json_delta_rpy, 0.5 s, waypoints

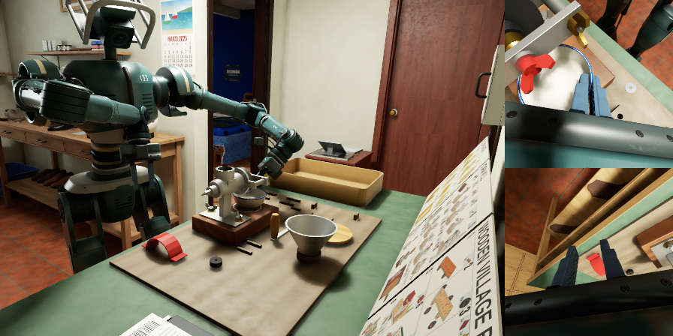R 259 -27 126, 34 -12 -93, 33 94 0, 33. L 411 257 95, -30 -63 -72, -74 62 -24, 5. Base. Camera 1147 -465 450, -68 68 -27, 70 71 3

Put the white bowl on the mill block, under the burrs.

{"right": {"position": {"x": 0.1, "y": -0.2, "z": 0.0}}, "left": {"position": {"x": 3.1, "y": -11.4, "z": -7.8}, "rotation": {"roll": 0.0, "pitch": -0.1, "yaw": 0.0}, "grip": 0.00}}
